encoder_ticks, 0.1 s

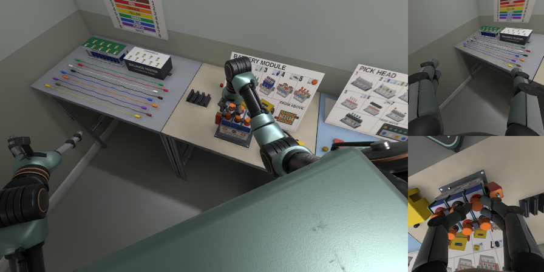R joints 24 13 83 13 -107 -29, 535 -325 163, 0 0 -100, 89 47 0, 14, tips 0 -16 145, 12 15 146, -12 16 146. L joints -13 17 136 0 -55 92, 530 283 349, 93 4 -37, -5 -97 -25, 126, tips 0 75 145, 12 -74 147, -12 -74 147. Torso joints 935. Base. Camera 115 -26 801, 47 -20 -86, -39 -92 0
2320,2197,2997,2192,826,1715,14,0,-16,145,12,15,146,-12,16,146,1902,2244,3591,2050,1426,3096,126,0,75,145,12,-74,147,-12,-74,147,935,0,0,2048

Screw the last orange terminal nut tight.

2320,2196,2997,2191,826,2050,1,0,-6,141,12,9,144,-12,10,144,1903,2242,3590,2050,1426,3094,126,0,75,145,12,-74,147,-12,-74,147,935,0,0,2048
